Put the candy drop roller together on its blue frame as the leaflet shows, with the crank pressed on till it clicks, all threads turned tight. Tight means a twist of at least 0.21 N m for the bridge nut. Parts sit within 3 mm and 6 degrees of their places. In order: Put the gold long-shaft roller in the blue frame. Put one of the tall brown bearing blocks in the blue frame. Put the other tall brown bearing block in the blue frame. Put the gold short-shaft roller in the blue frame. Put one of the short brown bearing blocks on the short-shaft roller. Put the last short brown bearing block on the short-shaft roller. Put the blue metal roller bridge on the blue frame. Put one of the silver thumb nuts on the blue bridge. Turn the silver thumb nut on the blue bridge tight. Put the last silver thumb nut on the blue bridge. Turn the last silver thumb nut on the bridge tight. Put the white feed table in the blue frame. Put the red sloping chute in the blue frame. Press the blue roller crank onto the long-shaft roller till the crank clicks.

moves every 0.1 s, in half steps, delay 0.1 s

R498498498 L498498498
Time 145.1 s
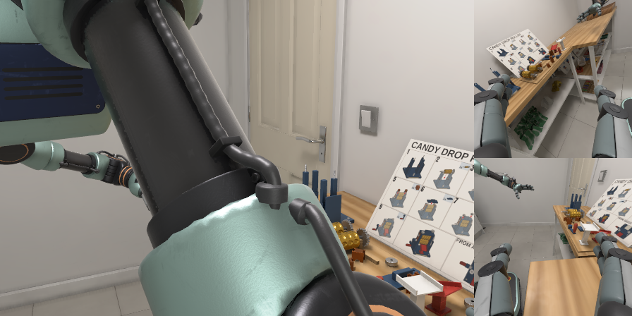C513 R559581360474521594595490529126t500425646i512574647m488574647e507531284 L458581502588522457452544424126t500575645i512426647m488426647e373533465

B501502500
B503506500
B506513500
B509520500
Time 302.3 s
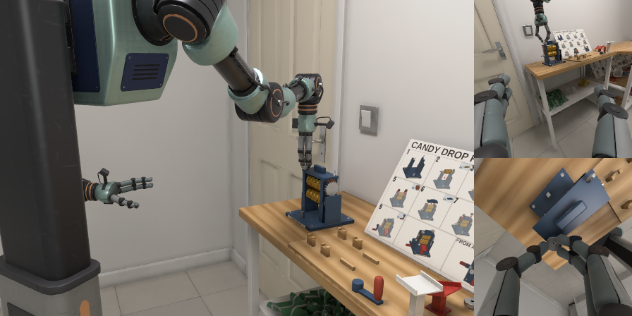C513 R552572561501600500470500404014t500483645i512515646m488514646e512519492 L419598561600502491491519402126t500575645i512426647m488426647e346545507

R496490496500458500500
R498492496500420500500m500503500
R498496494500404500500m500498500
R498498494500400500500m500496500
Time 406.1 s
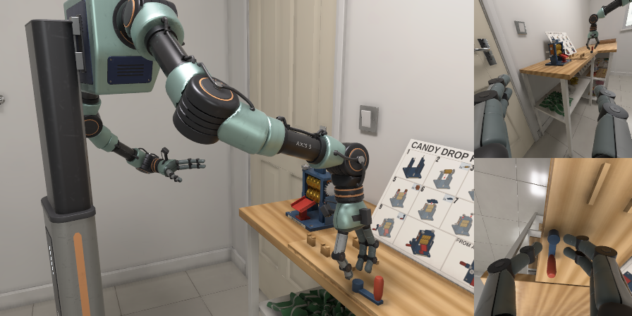C513 R561604446511599486580500560032t500475645i512524647m488524646e484517430 L451598626586502449449519416126t500575645i512426647m488426647e362545611

R500528496
R500518496498498498500
R498510498
R498502500500500500500
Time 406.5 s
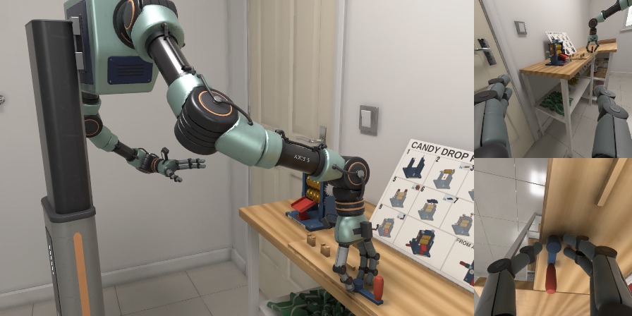C513 R561611445511598486580500560032t500475645i512524647m488524646e484522435 L451598626586502449449519416126t500575645i512426647m488426647e362545611

hold
Rt500504500i500496500m500496500
Rt500512500i500488500m500488500
hold
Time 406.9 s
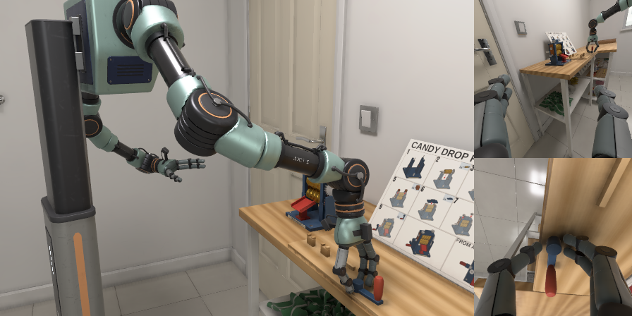C513 R561611445511598486580500560031t500475645i512523647m488524646e484523435 L451598626586502449449519416126t500575645i512426647m488426647e362545611

Rt500503499i500498499m500498499
Rt500511494i500492496m500492496
Rt500523488i500483492m500483492
Rt500529483i500477489m500477489
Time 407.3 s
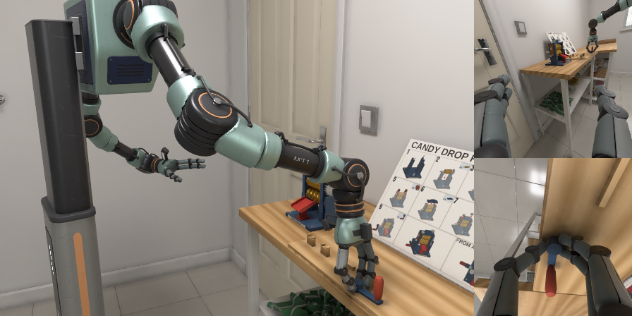C513 R561611445511598486580500560016t500483645i512517646m488516646e484523435 L451598626586502449449519416126t500575645i512426647m488426647e362545611

Rt500527485m500478490
Rt500527485i500477490m500477490
Rt500526486
hold
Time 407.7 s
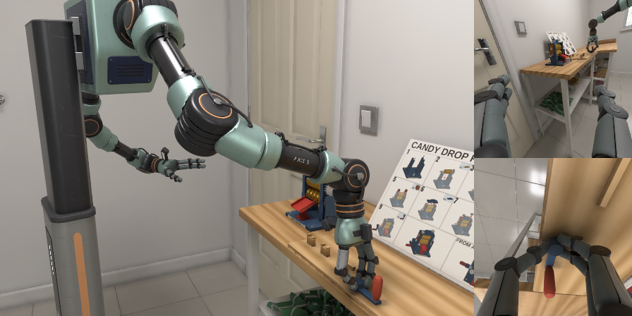C513 R561611445511598486580500560012t500486643i512515645m488515645e484523435 L451598626586502449449519416126t500575645i512426647m488426647e362545611

R498494500i500476489m500477489
R496476496498496502500
R494458492496490508500
R489454484495482518500
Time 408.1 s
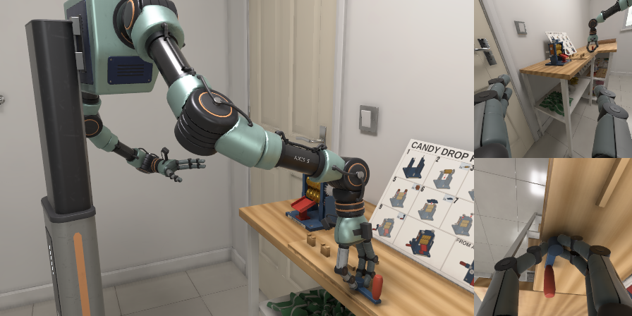C513 R561610445510598486579501561011t500486643i512515645m488515646e484522434 L451598626586502449449519416126t500575645i512426647m488426647e362545611

R483462475493472528500
R481472467492462538500
R478484463490458542500
R476490461490456544500
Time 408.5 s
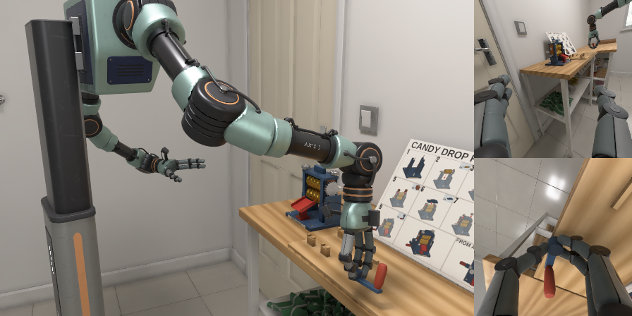C513 R558602439494598481563518575011t500486643i512515645m488515646e488518434 L451598626586502449449519416126t500575645i512426647m488426647e362545611

R474490461488456547500
R472488463488454549500
R469490465488452547500
R465490465488452547500
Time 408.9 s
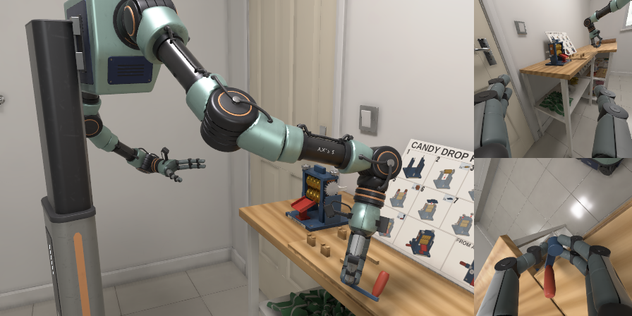C513 R553600430469590468525540588011t500486643i512515645m488515646e495523444 L451598626586502449449519416126t500575645i512426647m488426647e362545611

R463490467486454547500
R461492472486454547500
R457492474488452547500
R453492474488452547500
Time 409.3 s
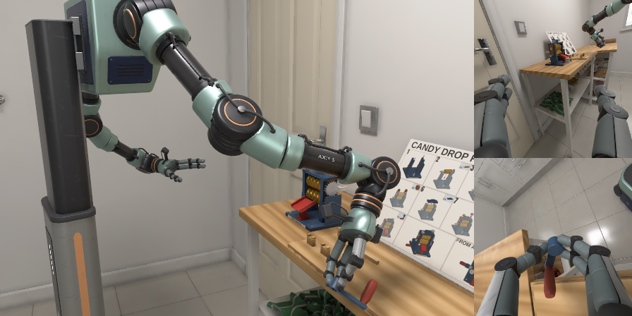C513 R545598423456572446477549584011t500486643i512515645m488515646e496527452 L451598626586502449449519416126t500575645i512426647m488426647e362545611

R451492474488454547500t500525486m500476488
R447492476488454547500
R447492478488454547500
R445492480488454547500
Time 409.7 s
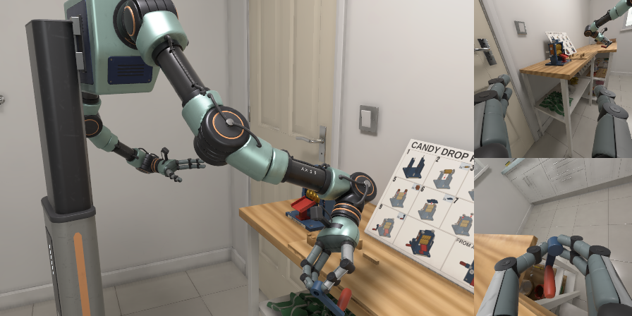C513 R535596416457550425434539564011t500486643i512515645m488515646e488533452 L451598626586502449449519416126t500575645i512426647m488426647e362545611

R441492478488454549500
R439492480490454546500
R441492480490456544500
R449494484490462538500
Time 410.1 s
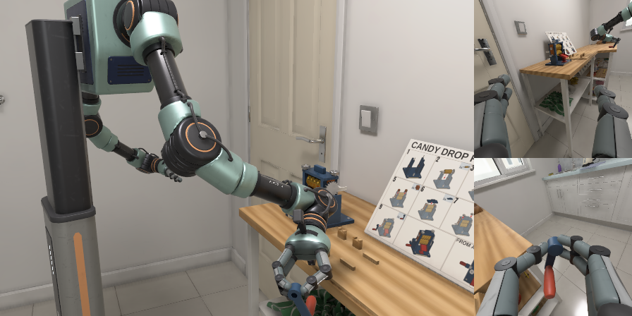C513 R523594412473530409407515533011t500486643i512515645m488515645e473537446 L451598626586502449449519416126t500575645i512426647m488426647e362545611

R457494488491468532500
R464494489493474526500
R472496491495482520500
R486496495496490510500
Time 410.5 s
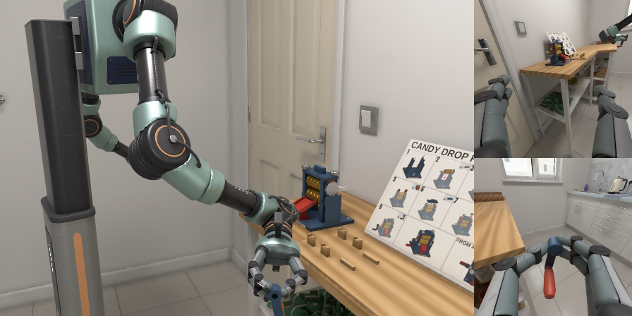C513 R514593408491519402401491508011t500486643i512515645m488515645e459536441 L451598626586502449449519416126t500575645i512426647m488426647e362545611

hold
hold
R498500500
hold
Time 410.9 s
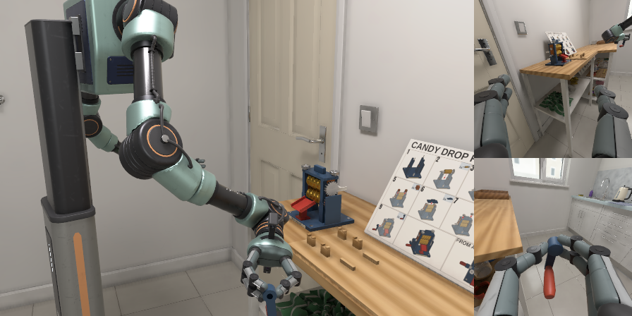C513 R512593408494517402401486503011t500486643i512515645m488515645e457536440 L451598626586502449449519416126t500575645i512426647m488426647e362545611

hold
hold
R498500500t500525487m500476488
hold
hold
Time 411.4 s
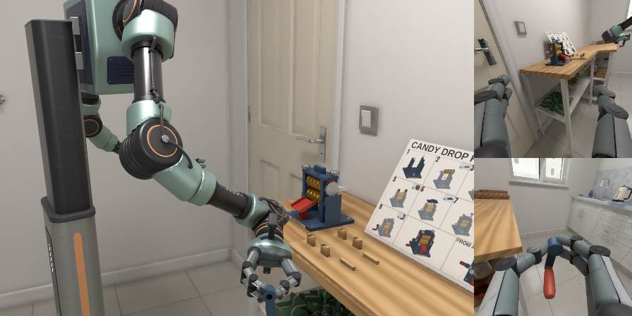C513 R512593408494517402401487503011t500486643i512515645m488515645e457536440 L451598626586502449449519416126t500575645i512426647m488426647e362545611

hold
B501502502
B505508507
B510518514
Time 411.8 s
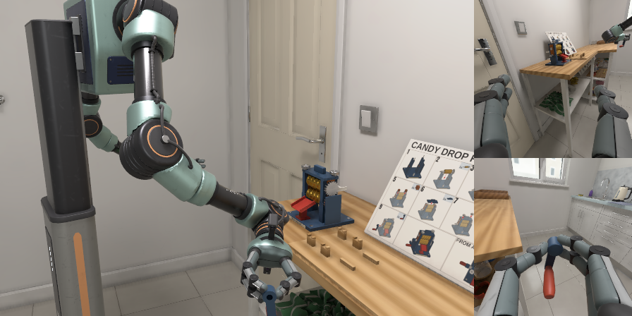C513 R512593408494517402401487503011t500486643i512515645m488515645e457536440 L451598626586502449449519416126t500575645i512426647m488426647e362545611

R498494506500500500500 B515528522
B519536529
B523544536
B527550541
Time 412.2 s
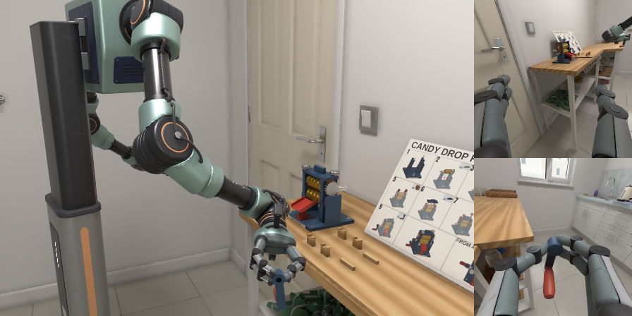C513 R519593426500517402401486497011t500486643i512515645m488515645e461536456 L444597641589502454455520413126t500575645i512426647m488426647e356545620

B529554544
B530557546
B529558547
B530559548
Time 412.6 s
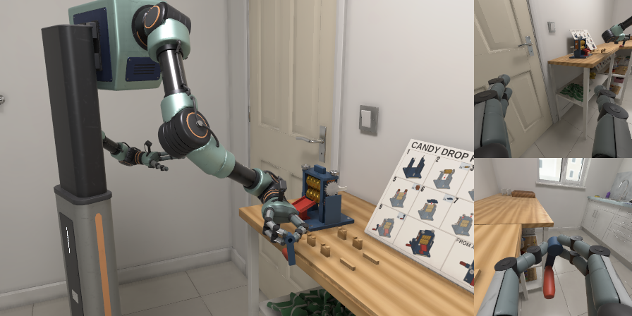C513 R528593470513517402402486484011t500486643i512515645m488515645e467536490 L426598672594502466466519408126t500575645i512426647m488426647e341545639

B529557547
B528554544
B526549540
R500500496 B523543535
